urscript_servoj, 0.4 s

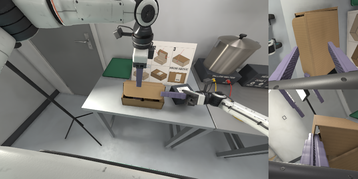R joints 48 53 -70 84 -14 63 -70, 457 -93 1004, -2 100 0, 78 2 -62, 2. L joints 112 15 -101 87 106 -86 -20, 484 35 1072, 9 1 -100, 100 1 9, 75. Torso joints 403. Base. Head 9 49. Camera 147 11 1369, 65 10 -75, 15 -99 0
servoj([0.8444, 0.9218, -1.2246, 1.4616, -0.2458, 1.0910, -1.2239]) # right
rq_move(252) # right
servoj([1.9576, 0.2689, -1.7614, 1.5101, 1.8578, -1.4924, -0.3549]) # left
rq_move(106) # left
set_torso([0.403])
set_base([0.000, 0.000, 0.0000])
set_head([0.1502, 0.8516])

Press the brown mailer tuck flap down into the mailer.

servoj([0.8381, 0.9211, -1.2206, 1.4608, -0.2413, 1.0861, -1.2358]) # right
rq_move(254) # right
servoj([1.8771, 0.2306, -1.8114, 1.5209, 1.7874, -1.3996, -0.3103]) # left
